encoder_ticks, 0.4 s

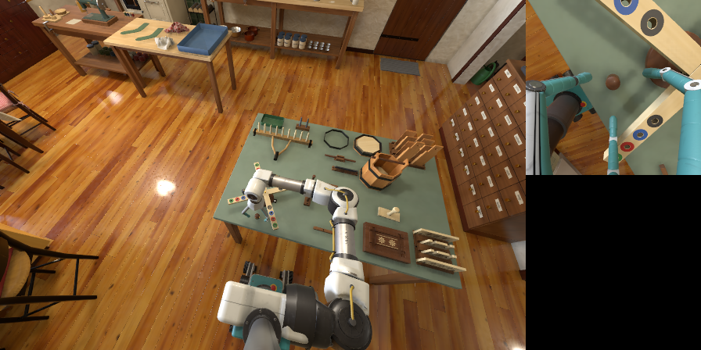R joints 81 9 -97 89 -100 81 -40, 421 122 859, 0 0 -100, 53 -85 0, 99, tips 0 -47 200, 52 30 199, -52 30 200. Torso joints 396. Base. Camera 58 10 1906, 50 11 -86, 20 -98 0
2967,2146,939,3062,907,2971,1597,99,0,-47,200,52,30,199,-52,30,200,396,0,0,2048

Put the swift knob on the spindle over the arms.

2934,2140,917,3038,877,2940,1589,66,0,-34,200,36,21,199,-36,20,200,396,0,0,2048
